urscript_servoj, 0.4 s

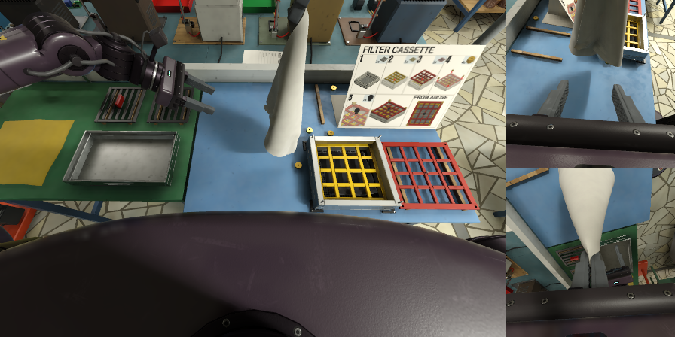R joints 149 26 -124 92 -59 56 -93, 498 -70 487, 7 32 -94, -98 21 0, 2. L joints 107 67 -112 110 -35 34 66, 489 118 294, 8 -79 -60, -99 -11 0, 60. Torso joints 840. Base. Camera 116 1 669, 42 0 -91, 1 -100 0
servoj([2.5994, 0.4618, -2.1585, 1.6086, -1.0358, 0.9694, -1.6294]) # right
rq_move(251) # right
servoj([1.8652, 1.1608, -1.9560, 1.9282, -0.6038, 0.5978, 1.1465]) # left
rq_move(116) # left
set_torso([0.840])
set_base([0.000, 0.000, 0.0000])

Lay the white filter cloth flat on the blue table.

servoj([2.6183, 0.3055, -2.3374, 1.4652, -0.9129, 1.2450, -2.1399]) # right
rq_move(255) # right
servoj([1.7624, 1.0254, -1.9608, 1.9700, -0.4244, 0.3927, 1.2732]) # left
rq_move(176) # left
set_base([0.000, 0.000, 0.0002])
